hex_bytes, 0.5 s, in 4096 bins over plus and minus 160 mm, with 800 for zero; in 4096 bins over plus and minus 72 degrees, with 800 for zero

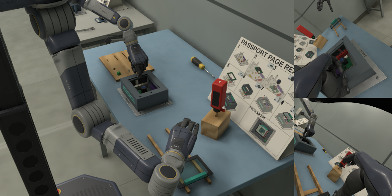R 67 693 710, 22 74 63, 25 -67 70, 96, tips 15 -12 123, 21 106 124, 4 106 125, -13 107 122, -28 104 102. L -88 773 1242, 3 100 2, -43 0 90, 7, tips 18 -31 106, 19 -61 108, 6 -44 65, -10 -42 57, -22 -41 52. Base. Camera 845, -3 59 81, 100 6 0

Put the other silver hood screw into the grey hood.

8008008008008008000008008008008008008008008008008008008008008008007FA80471E800800800EC28008008007F380580080080E84980281486681181F844800800800
